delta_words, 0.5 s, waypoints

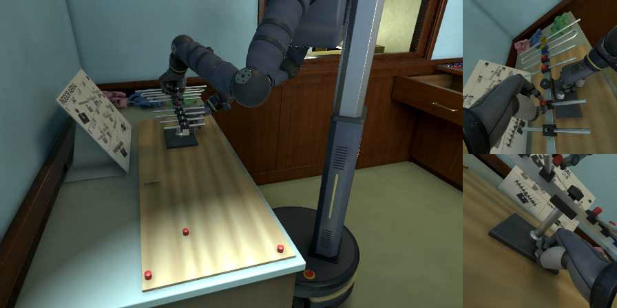R -178 507 1151, -34 93 -11, -90 -36 -25, 0, tips 34 67 99, 20 42 63, 5 40 64, -10 37 58, -22 37 54. L -192 335 1053, 1 100 0, 58 0 -81, 1, tips 15 -36 124, 16 -60 125, 7 -45 63, -10 -43 56, -22 -42 50. Base. Camera 1298, 0 46 89, 100 1 0

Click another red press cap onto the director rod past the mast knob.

R right 3 down 16 away 4 tipaway 1 cw 1 tipright 1t499490509i500499501m500500500r500500501l500500501 L left 2 down 8 tipaway 0 close 1t501489496i502510496m500500500r500500500l500500500 B500500500
